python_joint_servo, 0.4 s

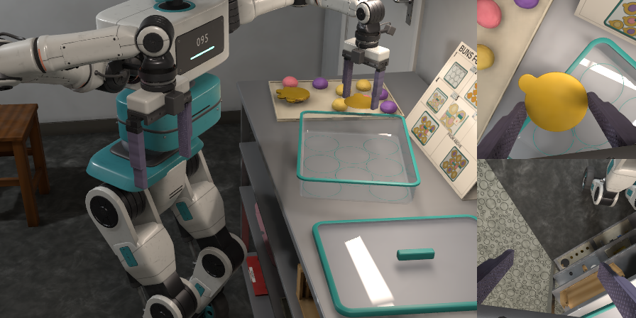R joints 2 110 20 116 -62 100 -148, 324 -391 271, 0 0 -100, 0 100 0, 128. L joints 97 78 -95 105 93 -92 -80, 407 421 117, -1 0 -100, 96 -29 -1, 93. Torso joints 334. Base. Camera 1018 -1239 901, -46 74 -49, 85 53 0
right.servo_j([0.038, 1.914, 0.343, 2.030, -1.090, 1.739, -2.587])
right.gripper.move(0.128)
left.servo_j([1.701, 1.358, -1.666, 1.830, 1.614, -1.607, -1.391])
left.gripper.move(0.093)
torso.move(0.334)
base.move(0.000, 0.000, 0.000)

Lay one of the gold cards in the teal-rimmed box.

right.servo_j([0.039, 1.913, 0.343, 2.029, -1.089, 1.740, -2.587])
left.servo_j([1.670, 1.076, -1.698, 1.551, 1.619, -1.535, -1.499])
left.gripper.move(0.090)
